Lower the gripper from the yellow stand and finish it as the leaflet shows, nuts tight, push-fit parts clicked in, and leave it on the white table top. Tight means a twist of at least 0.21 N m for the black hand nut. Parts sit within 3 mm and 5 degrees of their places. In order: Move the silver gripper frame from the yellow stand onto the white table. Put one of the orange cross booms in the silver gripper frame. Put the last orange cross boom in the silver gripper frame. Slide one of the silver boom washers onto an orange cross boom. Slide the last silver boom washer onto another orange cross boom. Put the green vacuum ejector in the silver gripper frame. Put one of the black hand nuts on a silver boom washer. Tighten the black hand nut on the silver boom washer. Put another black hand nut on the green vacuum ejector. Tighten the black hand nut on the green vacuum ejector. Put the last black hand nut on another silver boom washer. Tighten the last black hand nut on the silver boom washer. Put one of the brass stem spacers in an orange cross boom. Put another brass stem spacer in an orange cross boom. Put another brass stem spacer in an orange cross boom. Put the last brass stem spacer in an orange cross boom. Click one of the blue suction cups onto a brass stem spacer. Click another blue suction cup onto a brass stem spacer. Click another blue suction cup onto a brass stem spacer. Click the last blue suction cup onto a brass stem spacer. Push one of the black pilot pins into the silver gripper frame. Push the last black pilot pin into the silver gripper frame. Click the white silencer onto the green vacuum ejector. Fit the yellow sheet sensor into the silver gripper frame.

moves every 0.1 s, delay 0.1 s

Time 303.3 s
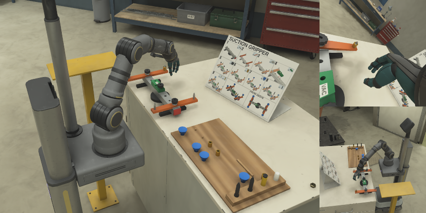C535 R522714631499600501553499585025t512520605i520558606m506558605e473638543

R522500432499502500500
R522500432499502501500
R522500432499503501500
R522500432
R522500432500503500500
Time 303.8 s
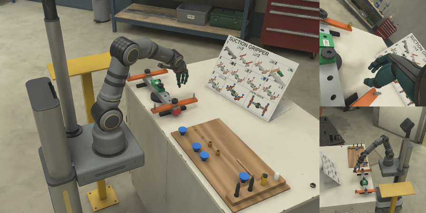C535 R532714602499600501556500583025t512520605i520558606m506558605e469633528

R521500432
R521500432499502500500
R522500432499502500500
R522500432499502500500
R522500432499502500500
